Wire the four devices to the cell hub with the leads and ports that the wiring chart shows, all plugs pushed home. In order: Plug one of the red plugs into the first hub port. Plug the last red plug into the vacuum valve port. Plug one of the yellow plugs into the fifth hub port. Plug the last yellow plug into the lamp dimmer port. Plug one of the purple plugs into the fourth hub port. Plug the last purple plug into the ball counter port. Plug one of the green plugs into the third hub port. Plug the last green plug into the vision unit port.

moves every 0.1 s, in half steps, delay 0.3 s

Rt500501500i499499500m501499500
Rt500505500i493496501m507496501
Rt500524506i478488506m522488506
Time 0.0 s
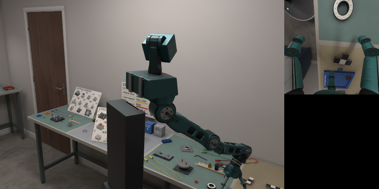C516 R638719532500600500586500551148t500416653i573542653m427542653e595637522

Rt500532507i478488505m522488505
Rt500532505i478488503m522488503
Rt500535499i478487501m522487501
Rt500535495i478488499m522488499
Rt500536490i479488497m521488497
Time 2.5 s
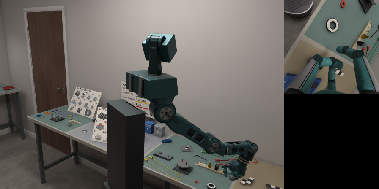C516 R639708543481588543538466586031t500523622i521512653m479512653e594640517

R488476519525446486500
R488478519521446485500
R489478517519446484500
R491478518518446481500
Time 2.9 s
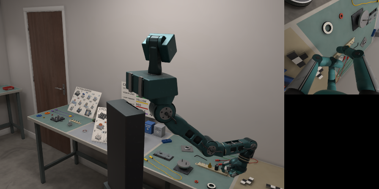C516 R637703547469581550499447585030t500522624i521512653m479512653e590644516

R491478518516444480500
R489478517514444480500
R490480515512450481500
R491484513509456482500
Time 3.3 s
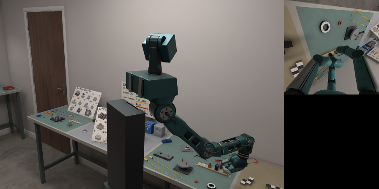C516 R634698551460579546460440569030t500522625i521512653m479512653e587647518

R495486509506466485500
R498490506504476491500
R499496504501488496500
R499498502501496498500
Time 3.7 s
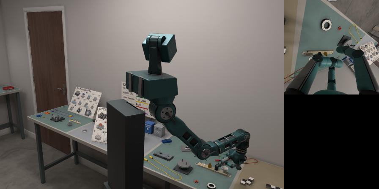C516 R632694554456582537431443545030t500522625i521512653m479512653e584649519

hold
hold
hold
B503500501
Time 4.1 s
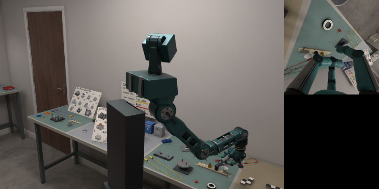C516 R632693554456583534426445539030t500522625i521512653m479512653e584650520

B511500505
B523500511
B534501516
B544501521
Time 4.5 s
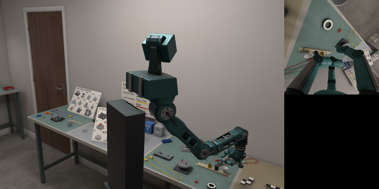C516 R633692555456583534426445538030t500522625i521512653m479512653e585650521

B553501524
R502504505 B560501527
B565502530
R499500502 B568502532
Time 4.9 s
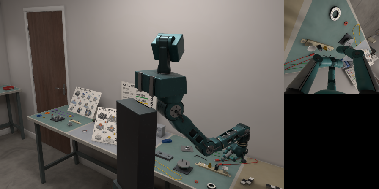C516 R644693572454583532424445534030t500522625i521512653m479512653e598650534

B568502531
B566502530
B563502529
B557501526
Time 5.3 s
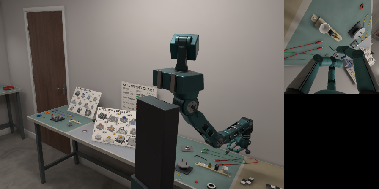C516 R660693599451583527421445527030t500522625i521512653m479512653e618650557

B550501522
B541501519
B531501515
R498496495 B520500508
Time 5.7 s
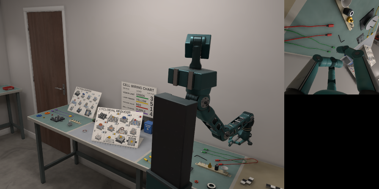C516 R672693624449583523419445521030t500522625i521512653m479512653e633650579

hold
hold
hold
hold
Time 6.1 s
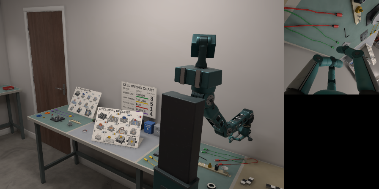C516 R676693634448583521419445519030t500522625i521512653m479512653e638650587

hold
R502504505
hold
hold
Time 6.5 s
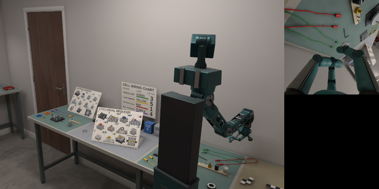C516 R675693632449583522419445519030t500522625i521512653m479512653e638650587

hold
R493506497500496500500
R485518499497490501500
R473536498495482502500
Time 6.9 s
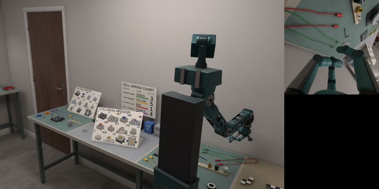C516 R675693633449583522419445519030t500522625i521512653m479512653e638650587

R461548496494476504500
R449562493494468504500
R442570490494464504500
R444566489495464502500
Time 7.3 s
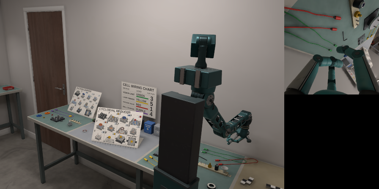C516 R670700632445582513418444511030t500522625i521512653m479512653e635652587

R452556490495470502500
R466538493497480501500
R481524495500488500500
R493512497500494500500
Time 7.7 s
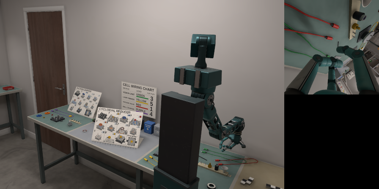C516 R657714629442581494420441491030t500522625i521512653m479512653e628656587

hold
hold
hold
hold
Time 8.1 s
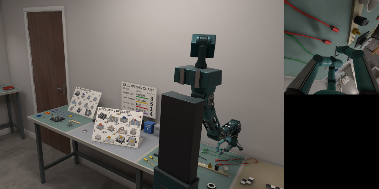C516 R656716628442581491420441488030t500522625i521512653m479512653e627657587

R496510499500502500500
R495522496500504500500
R491540495500506500500
R493550495500508500500
R495550496500506500500
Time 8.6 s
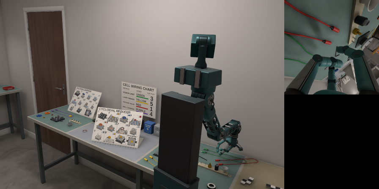C516 R655719628442581492420441489030t500522625i521512653m479512653e626657587

R498542499
R500528500
R500516500
hold
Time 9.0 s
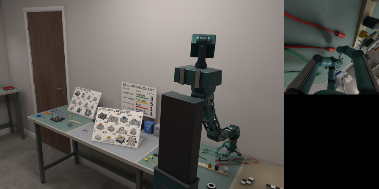C516 R654729628441581494420441492030t500522625i521512653m479512653e626657586

hold
hold
R500502500
R500504500
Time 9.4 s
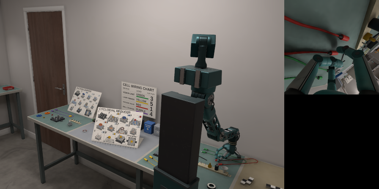C516 R654731628441581494420441492030t500522625i521512653m479512653e626657587

R502506501
R503506499
hold
hold
hold
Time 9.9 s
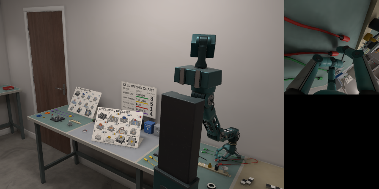C516 R654732628441581494420441492030t500522625i521512653m479512653e627657587

Ri491495500m509495500
Ri490494500m510494500
Ri490494500m510494500
Ri489493498m512493498
Ri487493497m513493497
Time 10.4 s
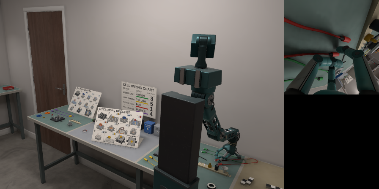C516 R655732627441581494419441492026t500522625i518510653m482510653e627657587

Ri487492496m514492495
Ri488493495m517490491
Rm518490490
Rm517490490
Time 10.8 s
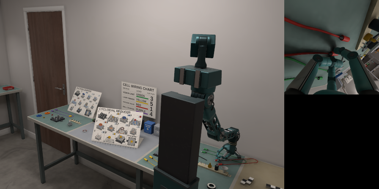C516 R655731627441581494420441492018t500522625i513507656m487507656e627657587

Rm516491490
Rm515491491
hold
Rm514492491
